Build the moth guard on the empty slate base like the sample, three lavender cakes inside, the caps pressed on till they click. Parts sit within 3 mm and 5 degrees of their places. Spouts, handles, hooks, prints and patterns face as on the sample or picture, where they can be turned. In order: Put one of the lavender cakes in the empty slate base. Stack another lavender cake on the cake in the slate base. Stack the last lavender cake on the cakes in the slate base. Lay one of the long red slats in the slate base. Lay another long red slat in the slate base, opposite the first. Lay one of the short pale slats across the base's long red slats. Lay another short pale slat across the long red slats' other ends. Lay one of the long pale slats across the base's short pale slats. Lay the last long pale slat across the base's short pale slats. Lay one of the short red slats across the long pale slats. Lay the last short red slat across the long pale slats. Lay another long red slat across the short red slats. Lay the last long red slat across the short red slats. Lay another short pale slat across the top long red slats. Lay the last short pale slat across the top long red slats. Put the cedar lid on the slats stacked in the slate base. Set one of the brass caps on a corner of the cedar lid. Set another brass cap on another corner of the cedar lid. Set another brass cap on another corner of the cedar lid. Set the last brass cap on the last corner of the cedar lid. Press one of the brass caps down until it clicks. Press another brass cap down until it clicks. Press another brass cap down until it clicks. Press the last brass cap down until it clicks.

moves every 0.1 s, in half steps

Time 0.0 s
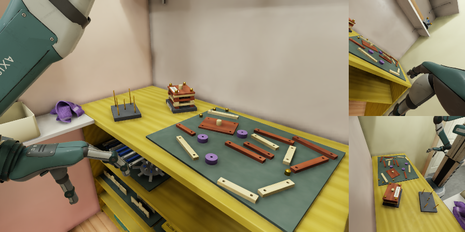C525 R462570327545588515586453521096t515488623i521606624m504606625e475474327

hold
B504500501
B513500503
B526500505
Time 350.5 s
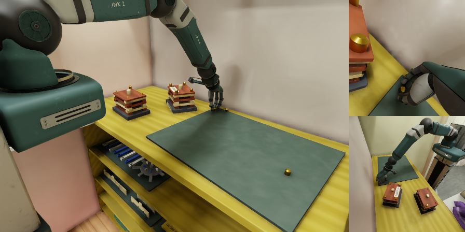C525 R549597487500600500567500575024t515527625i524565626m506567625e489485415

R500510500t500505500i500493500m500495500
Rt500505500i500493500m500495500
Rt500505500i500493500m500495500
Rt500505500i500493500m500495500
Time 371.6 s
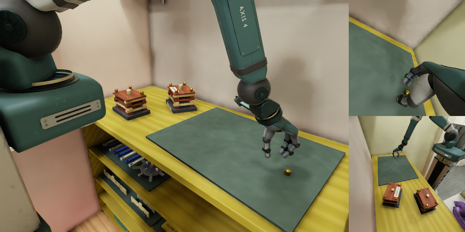C525 R576589375499600500599500513034t515522624i524571626m507571625e507459362

R538508459
R521504474500504500500
R510502487500502500500
hold
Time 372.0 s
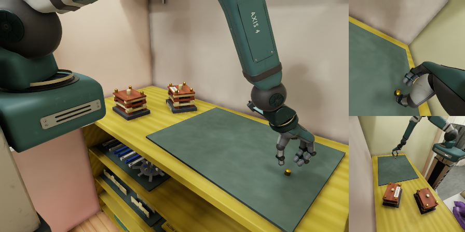C525 R582590370499600500600501509034t515522624i524571626m507571625e509462359

hold
hold
hold
R500510500
R499520502
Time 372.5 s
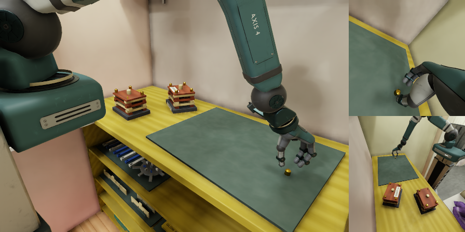C525 R582592369500600500600500509034t515522624i524571626m507571625e509462359

R499528502
R500530500t500505500i500495500m500495500
R498526499
R500518500t500505500i500494500
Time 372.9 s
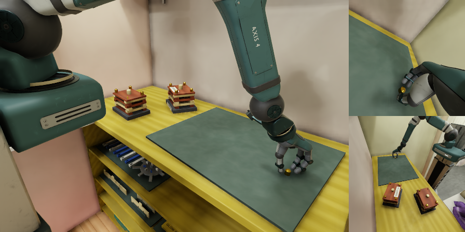C525 R582597369500600500600500509026t515526624i524567626m507567625e511467359

R500508500t500505500i500494500m500495500
Rt500504500i500494500m500495500
Rt500504500i500494500m500495500
Rt500504500i500494500m500495500
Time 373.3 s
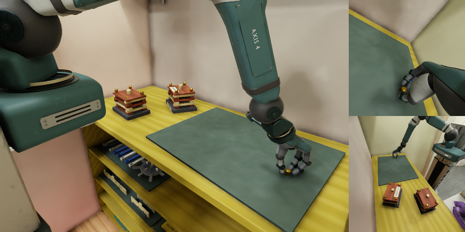C525 R582598369500600500600500509016t515530624i524561626m507562625e512468359

Rt500504500i500494500m500495500
Rt500504500i500494500m500495500
Rt499500500i500497500m500495500
Rt500503499i499497499m500499499
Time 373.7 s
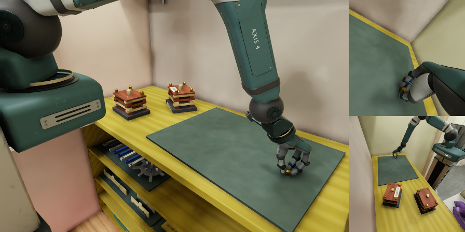C525 R582598369500600500600500509010t515532625i524556626m507558626e512468359

Rt501509497i499496498m499498498
Rt502516495i498494497m499496497
Rt502516495i498493497m499494497
hold
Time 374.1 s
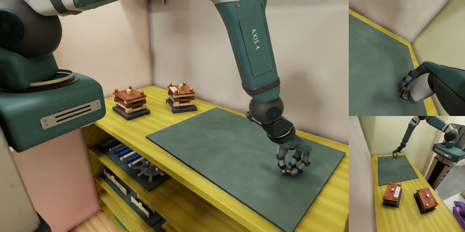C525 R582598369500600500600500509007t515535624i524555625m506557625e512468359

hold
R500488500t501513496
R500472500
R500452500
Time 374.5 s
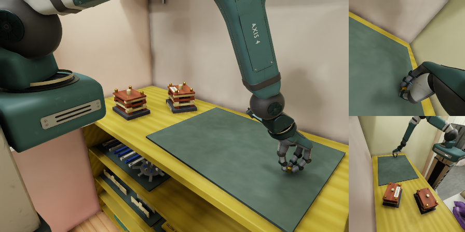C525 R582595369500600500600500509007t515534624i524555625m506557625e511466359

R500442500
R500450500
R500466500
R500484500
